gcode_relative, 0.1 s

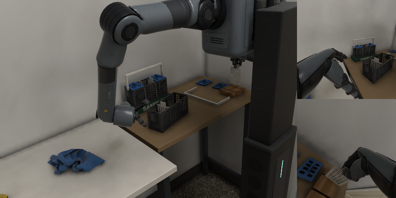R 346 -445 169, -1 1 -100, -6 -100 -1, 0, tips 16 39 123, 24 53 125, 6 52 124, -13 41 60. L 313 349 178, 21 -61 -76, -95 6 -31, 96, tips 17 13 122, 29 -106 123, 6 -107 125, -18 -107 121. Camera -555 944 741, 71 -56 -42, -65 -76 -10

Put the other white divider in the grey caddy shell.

T1 G91 G1 X2.6 Y2.8 Z4.0 A0.0 B0.0 C0.2 S0.3
T1 M100 (ring) 0.0 0.5 -1.0
